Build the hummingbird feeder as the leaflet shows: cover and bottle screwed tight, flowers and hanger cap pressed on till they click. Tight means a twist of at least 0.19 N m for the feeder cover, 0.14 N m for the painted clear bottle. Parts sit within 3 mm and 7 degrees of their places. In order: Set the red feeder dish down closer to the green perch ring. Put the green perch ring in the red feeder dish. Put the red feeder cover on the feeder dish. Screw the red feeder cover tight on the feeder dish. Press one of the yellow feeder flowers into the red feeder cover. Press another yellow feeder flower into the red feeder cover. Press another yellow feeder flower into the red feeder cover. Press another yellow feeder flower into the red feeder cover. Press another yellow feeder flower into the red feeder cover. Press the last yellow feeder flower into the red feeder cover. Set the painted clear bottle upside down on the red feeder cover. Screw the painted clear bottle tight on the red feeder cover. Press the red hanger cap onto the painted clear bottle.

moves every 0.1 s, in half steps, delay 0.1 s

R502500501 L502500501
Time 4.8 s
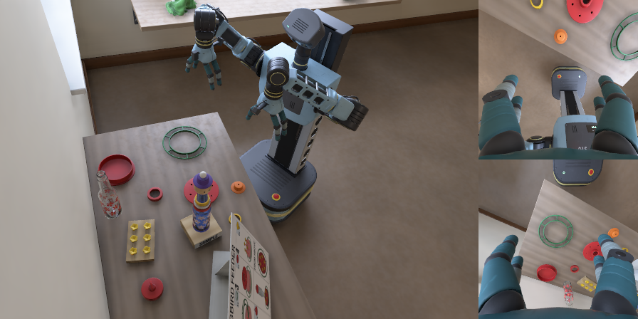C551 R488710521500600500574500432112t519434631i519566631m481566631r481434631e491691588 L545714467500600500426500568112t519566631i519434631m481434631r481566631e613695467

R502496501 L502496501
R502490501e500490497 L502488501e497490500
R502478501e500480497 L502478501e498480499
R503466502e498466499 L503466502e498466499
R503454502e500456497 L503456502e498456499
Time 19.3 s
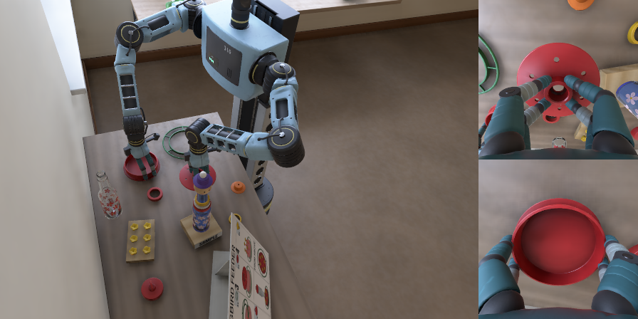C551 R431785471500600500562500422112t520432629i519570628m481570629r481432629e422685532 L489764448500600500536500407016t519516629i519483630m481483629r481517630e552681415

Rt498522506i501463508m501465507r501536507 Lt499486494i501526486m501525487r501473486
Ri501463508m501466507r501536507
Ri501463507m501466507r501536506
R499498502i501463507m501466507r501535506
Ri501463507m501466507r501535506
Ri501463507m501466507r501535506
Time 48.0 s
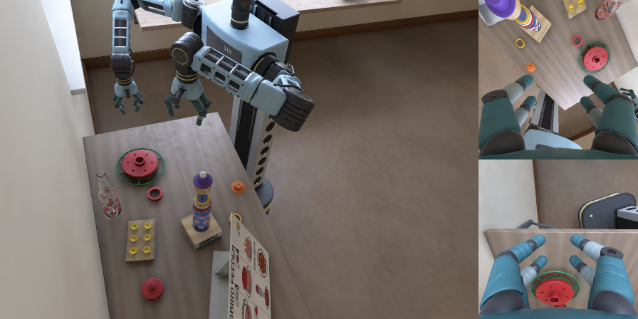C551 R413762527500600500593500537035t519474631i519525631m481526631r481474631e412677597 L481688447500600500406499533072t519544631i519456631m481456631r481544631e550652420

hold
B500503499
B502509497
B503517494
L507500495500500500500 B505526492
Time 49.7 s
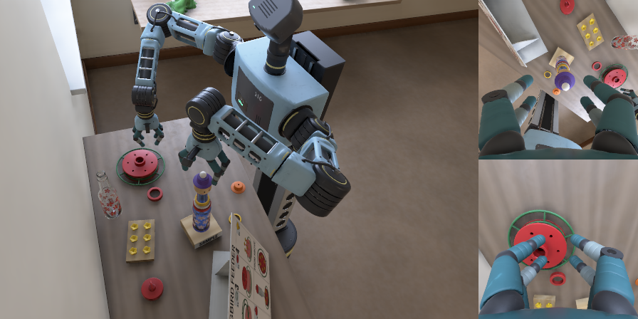C551 R441762481500600500597500522035t519474631i519525631m481526631r481474631e451677551 L496688392500600500412500547072t519544631i519456631m481456631r481544631e561652355

B514569478
B513566479
B512561480
B511556482
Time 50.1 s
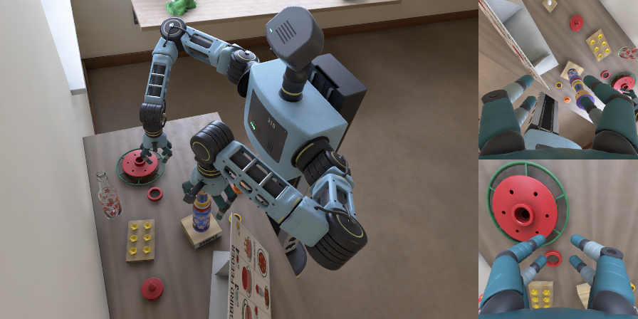C551 R451762460500600500599500516035t519474631i519525631m481526631r481474631e465677530 L500688367500600500415500553072t519544631i519456631m481456631r481544631e562652327

B510550484
B509544486
B507536488
B506528491
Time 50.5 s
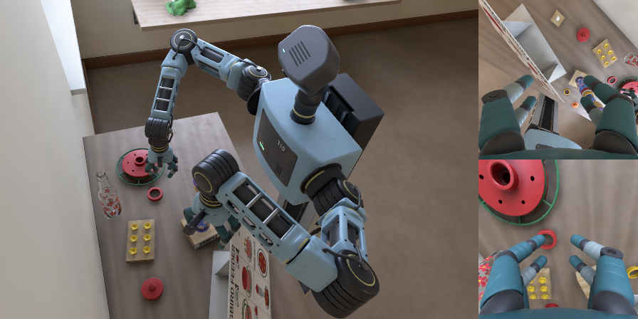C551 R458762445500600500599500511035t519474631i519525631m481526631r481474631e475677514 L502688350500600500418500557072t519544631i519456631m481456631r481544631e562652307

B504520494
B502512497
hold
hold
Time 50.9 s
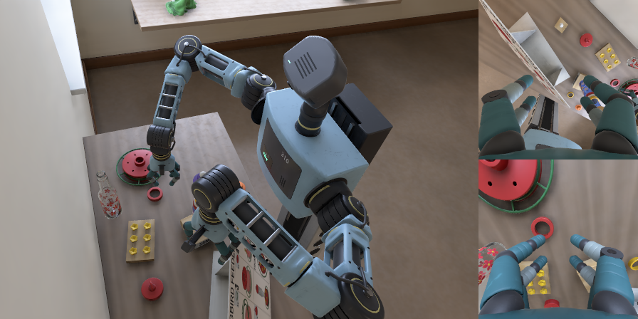C551 R460762438500600500600500510035t519474631i519525631m481526631r481474631e479677507 L503688342500600501419500558072t519544631i519456631m481456631r481544631e562652298

hold
hold
hold
hold
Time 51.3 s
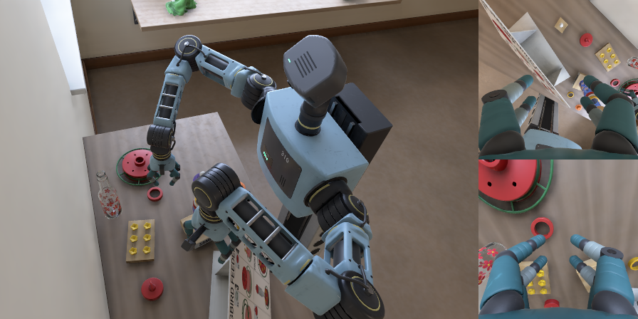C551 R460762439500600500600500510035t519474631i519525631m481526631r481474631e479677506 L503688343500600500419500558072t519544631i519456631m481456631r481544631e562652298

hold
hold
R499502477500492500500
R497506450500484500500
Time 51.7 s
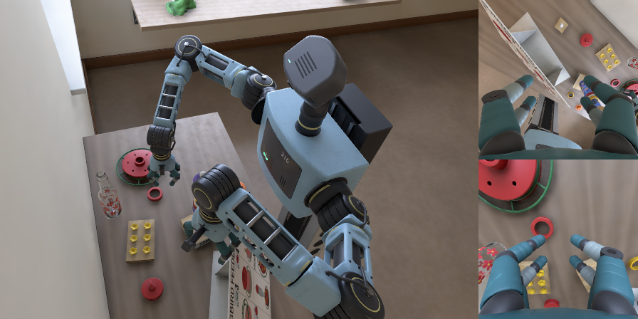C551 R460762438500600500600500510035t519474631i519525631m481526631r481474631e479677506 L503688343500600500419500558072t519544631i519456631m481456631r481544631e562652298

R494512410500472500500
R492516381500464500500
R491518359500456502500
R491518348498454502500e458514351
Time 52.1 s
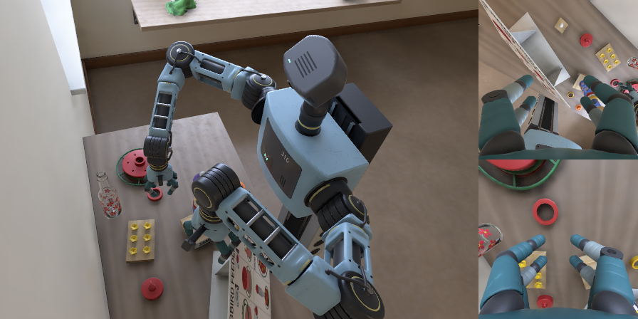C551 R458764426500600500597499523035t519474631i519525631m481526631r481474631e472678494 L503688343500600500419500558072t519544631i519456631m481456631r481544631e562652298

R492518344498452502500
R490518346498452502500
R490518352498454502500
R492518365498458502500
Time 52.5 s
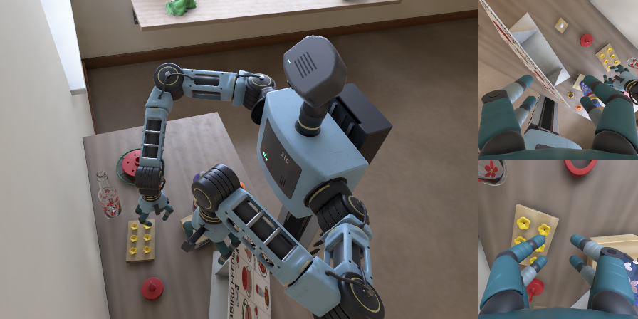C551 R456768396501600501585499552035t519474631i519525631m481526631r481474631e466682462 L503688342500600500419500558072t519544631i519456631m481456631r481544631e562652298

R496514392498466502500
R497508423498476502500
R497504458497486503500
hold
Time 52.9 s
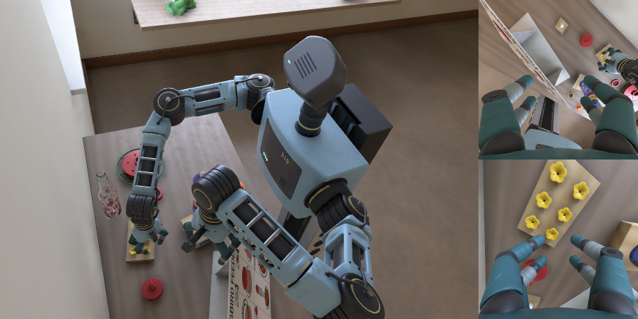C551 R455771379501600501575498567035t519474631i519525631m481526631r481474631e468686449 L503688342500600500419500558072t519544631i519456631m481456631r481544631e562652298

hold
hold
hold
hold
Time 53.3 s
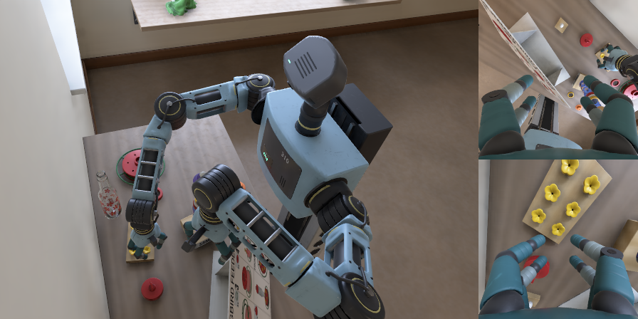C551 R455771377500600500573500569035t519474631i519525631m481526631r481474631e469687447 L503688342500600500419500558072t519544631i519456631m481456631r481544631e562652298

hold
hold
R499498504
hold
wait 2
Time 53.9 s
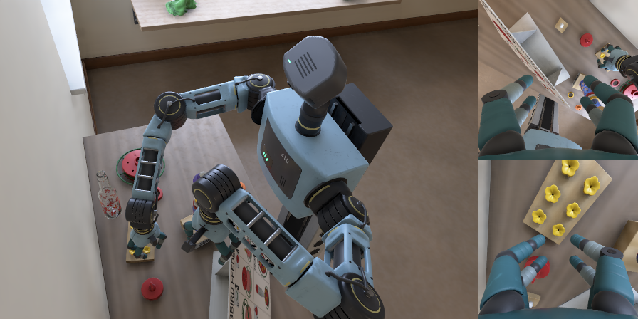C551 R454771377500600500573500569035t519474631i519525631m481526631r481474631e469687447 L503688342500600500419500558072t519544631i519456631m481456631r481544631e562652298

R502518500
R504536501
R504548501
R504546501
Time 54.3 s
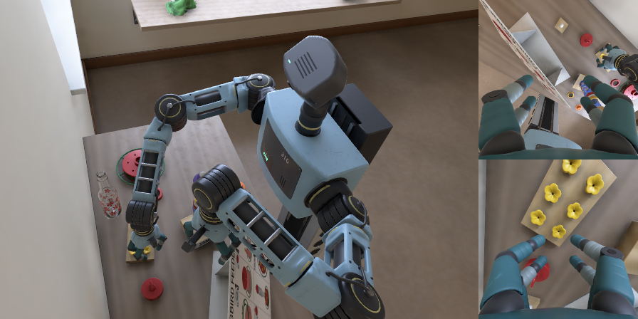C551 R454775377500600500573500569035t519474631i519525631m481526631r481474631e469688446 L503688342500600500419500558072t519544631i519456631m481456631r481544631e562652298

R502538502
R502532502
R502520502
hold
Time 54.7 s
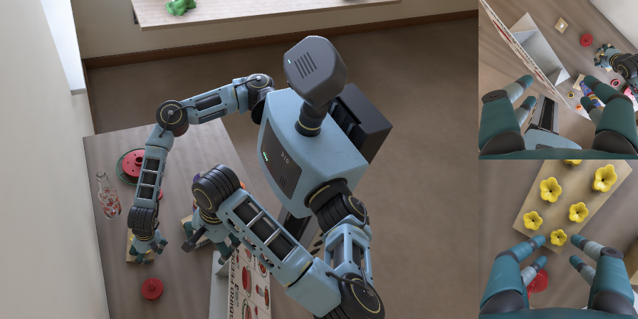C551 R455782377500600500573500569035t519474631i519525631m481526631r481474631e471693444 L503688342500600500419500558072t519544631i519456631m481456631r481544631e562652298

hold
hold
Rt500506500i500495500m500494500r500506500
Rt500503500i500498500m500498500r500502500
Rt500506499i500491498m500490498r500510498
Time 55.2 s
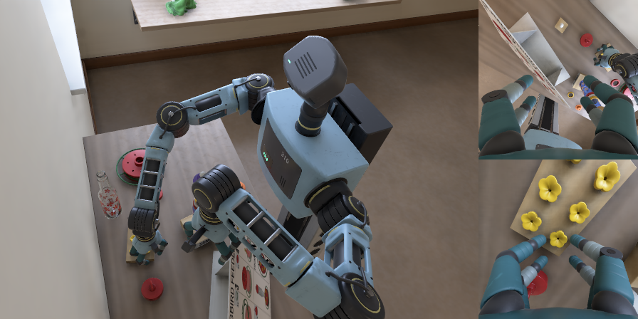C551 R455782377500600500573500569030t519477631i519523631m481523631r481476631e471693444 L503688342500600500419500558072t519544631i519456631m481456631r481544631e562652298

Rt500505500i500495500m500495500r500505500
hold
Rt500499501i500502501m500497501r500503501
Rt500498500m500496500r500504500
Rt500506498i500491497m500493497r500508497
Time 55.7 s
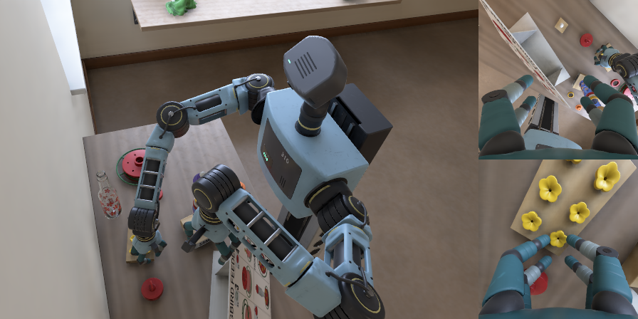C551 R455782377500600500573500569023t519481631i519520631m481518631r481482631e471693444 L503688342500600500419500558072t519544631i519456631m481456631r481544631e562652298

Rt500513495i500482493m500485493r500515493
Rt500517494i500477491m500481491r500519491
Ri500478491
hold
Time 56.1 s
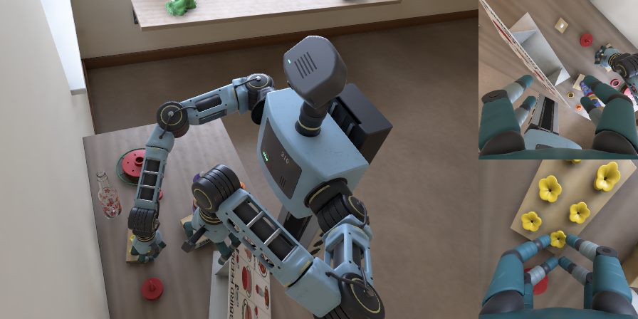C551 R455782377500600500573500569019t519483630i519518630m481506627r481494627e471693444 L503688342500600500419500558072t519544631i519456631m481456631r481544631e562652298

Ri500477490
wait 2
R502484502
R502468502
R502444502
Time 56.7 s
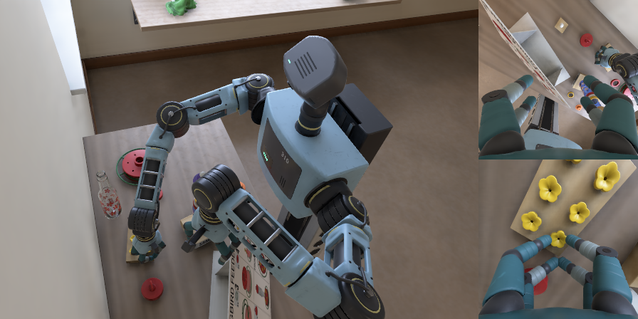C551 R455782377500600500573500569018t519483630i519518630m481506627r481494627e471693444 L503688342500600500419500558072t519544631i519456631m481456631r481544631e562652298

R504430509500498498500
R508432539500484498500
R514446575500468500500
R522468612500452500500
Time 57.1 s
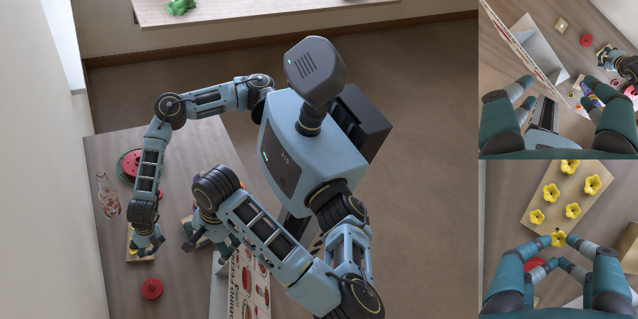C551 R455771378500600500571500570018t519483630i519518630m481506627r481494627e468687449 L503688342500600500419500558072t519544631i519456631m481456631r481544631e562652298

R525484635500442500500e486464624
R519496650502436498500
R509500652502434498500
R492500652502434498500
